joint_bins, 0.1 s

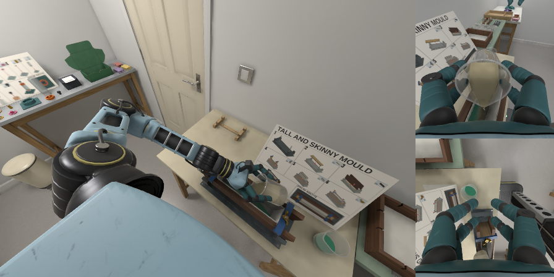R joints 74 91 -67 130 94 -95 -140, 347 -341 1177, 0 0 -100, -100 1 0, 20, tips 19 -18 131, 19 18 131, -19 18 131, -19 -18 131. L joints 54 65 -94 135 -158 8 -58, 354 2 1115, 32 -88 -36, -94 -34 -1, 55, tips 19 34 131, 19 -37 131, -19 -37 131, -19 34 131. Torso joints 879. Base. Head 39 51. Camera 112 47 1573, 49 40 -78, 63 -78 0

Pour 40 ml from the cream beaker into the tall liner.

128 128 128 128 128 128 128 45 128 128 128 128 128 128 128 128 128 128 128 128 128 128 128 128 128 128 128 93 128 128 128 128 128 128 128 128 128 128 128 128 128 128 128 128 128 128
